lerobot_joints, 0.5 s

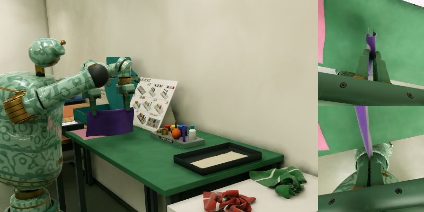R joints 121 -8 -83 102 -106 109 44, 309 107 1016, 0 0 -100, 52 -85 0, 2. L joints 116 46 -86 113 146 -123 -37, 460 192 1016, 1 0 -100, 53 -84 1, 9. Torso joints 236. Base. Camera 619 -1613 1336, 0 98 -17, 100 -1 -5
{"right_j1.pos": 121.4, "right_j2.pos": -7.5, "right_j3.pos": -83.4, "right_j4.pos": 102.4, "right_j5.pos": -105.8, "right_j6.pos": 108.9, "right_j7.pos": 44.4, "right_grip.pos": 2, "left_j1.pos": 116.0, "left_j2.pos": 45.8, "left_j3.pos": -85.6, "left_j4.pos": 112.9, "left_j5.pos": 146.3, "left_j6.pos": -122.7, "left_j7.pos": -36.7, "left_grip.pos": 9, "t1.pos": 236.2, "forward.pos": 0.0, "left.pos": 0.0, "turn_left.pos": 0.0}

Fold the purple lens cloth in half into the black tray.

{"right_j1.pos": 121.3, "right_j2.pos": -7.4, "right_j3.pos": -83.4, "right_j4.pos": 102.4, "right_j5.pos": -105.8, "right_j6.pos": 108.9, "right_j7.pos": 44.4, "right_grip.pos": 0, "left_j1.pos": 115.9, "left_j2.pos": 45.7, "left_j3.pos": -85.6, "left_j4.pos": 112.7, "left_j5.pos": 146.3, "left_j6.pos": -122.7, "left_j7.pos": -36.7, "left_grip.pos": 4, "t1.pos": 236.1, "forward.pos": 11.0, "left.pos": -11.3, "turn_left.pos": 0.0}
